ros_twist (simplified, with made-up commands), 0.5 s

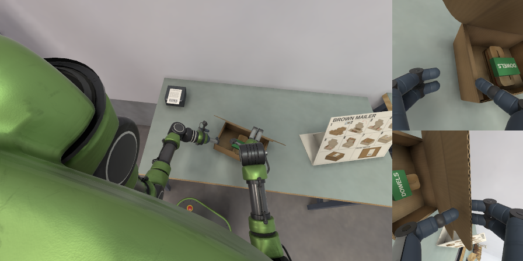R 521 4 248, 89 8 -45, 44 4 89, 12, tips 0 -7 130, 12 22 131, -12 23 131. L 500 190 79, 67 -27 -70, -13 -96 25, 53, tips 0 36 133, 12 -34 134, -12 -34 134. Base. Camera 83 34 970, 39 25 -89, 53 -85 0

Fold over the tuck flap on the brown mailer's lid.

right_twist: {linear: {x: 0.081, y: 0.008, z: 0.029}, angular: {x: 0.05, y: -0.53, z: 0.00}}
right_gripper: {position: 0.000}
right_thumb: {thumb_x: 0.000, thumb_y: 0.029, thumb_z: -0.024}
right_index: {index_x: 0.000, index_y: -0.033, index_z: -0.015}
right_middle: {middle_x: 0.000, middle_y: -0.033, middle_z: -0.016}
left_twist: {linear: {x: 0.000, y: 0.000, z: 0.000}, angular: {x: 0.00, y: 0.00, z: 0.00}}
left_gripper: {position: 0.049}
left_thumb: {thumb_x: 0.000, thumb_y: -0.002, thumb_z: -0.002}
left_index: {index_x: 0.000, index_y: 0.000, index_z: 0.000}
left_middle: {middle_x: 0.000, middle_y: 0.000, middle_z: 0.000}
cmd_vel: {linear: {x: 0.000, y: 0.000}, angular: {z: 0.000}}
